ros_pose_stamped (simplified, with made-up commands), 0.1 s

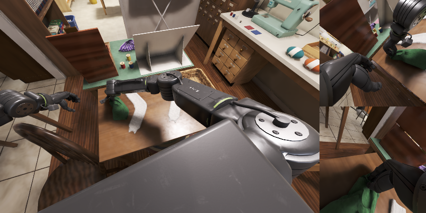R 609 84 16, -2 5 -100, 94 33 0, 5, tips 13 31 104, 18 48 106, 3 48 106, -10 48 102, -24 49 92. L 536 232 152, -4 -9 -99, -91 41 -1, 40, tips 12 -13 104, 17 -65 105, 3 -65 105, -10 -66 102, -23 -68 91. Base. Head -25 59. Camera 114 -27 607, 46 -22 -86, -42 -91 0
right_pose: {position: {x: 0.6094, y: 0.0844, z: 0.0163}, orientation: {x: -0.580, y: -0.815, z: -0.017, w: 0.021}}
right_gripper: {position: 0.0050}
right_thumb: {thumb_x: 0.0129, thumb_y: 0.0306, thumb_z: 0.1042}
right_index: {index_x: 0.0177, index_y: 0.0483, index_z: 0.1060}
right_middle: {middle_x: 0.0030, middle_y: 0.0481, middle_z: 0.1056}
right_ring: {ring_x: -0.0102, ring_y: 0.0477, ring_z: 0.1023}
right_little: {little_x: -0.0235, little_y: 0.0491, little_z: 0.0922}
left_pose: {position: {x: 0.5361, y: 0.2318, z: 0.1520}, orientation: {x: 0.541, y: -0.839, z: 0.030, w: 0.041}}
left_gripper: {position: 0.0396}
left_thumb: {thumb_x: 0.0123, thumb_y: -0.0132, thumb_z: 0.1043}
left_index: {index_x: 0.0175, index_y: -0.0653, index_z: 0.1050}
left_middle: {middle_x: 0.0034, middle_y: -0.0654, middle_z: 0.1050}
left_ring: {ring_x: -0.0104, ring_y: -0.0664, ring_z: 0.1020}
left_little: {little_x: -0.0233, little_y: -0.0682, little_z: 0.0914}
base: {forward: 0.0000, left: 0.0000, turn_left: 0.000}
head: {pan: -0.434, tilt: 1.037}

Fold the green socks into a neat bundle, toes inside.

right_pose: {position: {x: 0.6075, y: 0.0834, z: 0.0124}, orientation: {x: -0.580, y: -0.814, z: -0.016, w: 0.021}}
right_gripper: {position: 0.0000}
right_thumb: {thumb_x: 0.0129, thumb_y: 0.0340, thumb_z: 0.1046}
right_index: {index_x: 0.0178, index_y: 0.0428, index_z: 0.1055}
right_middle: {middle_x: 0.0030, middle_y: 0.0432, middle_z: 0.1051}
right_ring: {ring_x: -0.0102, ring_y: 0.0433, ring_z: 0.1023}
right_little: {little_x: -0.0235, little_y: 0.0447, little_z: 0.0917}
left_pose: {position: {x: 0.5362, y: 0.2320, z: 0.1520}, orientation: {x: 0.542, y: -0.839, z: 0.030, w: 0.041}}
left_gripper: {position: 0.0397}
left_thumb: {thumb_x: 0.0124, thumb_y: -0.0133, thumb_z: 0.1044}
left_middle: {middle_x: 0.0034, middle_y: -0.0655, middle_z: 0.1050}
left_little: {little_x: -0.0232, little_y: -0.0682, little_z: 0.0913}
head: {pan: -0.433, tilt: 1.037}
